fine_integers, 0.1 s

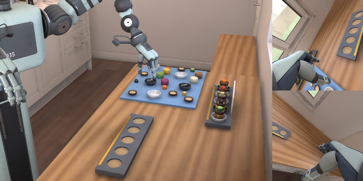R 510 -235 285, 0 0 -100, 100 0 0, 81, tips 13 -10 103, 18 89 104, 3 90 105, -11 90 102. L 476 322 154, 0 0 -100, -100 -6 0, 38, tips 13 -4 106, 13 -73 108, 5 -37 62, -8 -34 55. Base. Camera 1221 -558 639, -61 66 -43, 74 67 0
51032,-23494,28510,-22199,-22202,25,8060,1252,-1033,10330,1775,8897,10428,330,8962,10529,-1055,8988,10218,47604,32170,15409,22839,-21501,-9,3758,1287,-442,10591,1313,-7258,10780,537,-3661,6189,-813,-3363,5481,0,0,0

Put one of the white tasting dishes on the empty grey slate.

51029,-23468,28513,-22206,-22210,29,8060,1251,-1032,10330,1776,8897,10428,329,8961,10529,-1056,8988,10219,46185,35558,11920,23081,-21353,-3,3024,1287,-941,10491,1213,-7058,10580,555,-3670,6268,-794,-3371,5558,-7,0,0
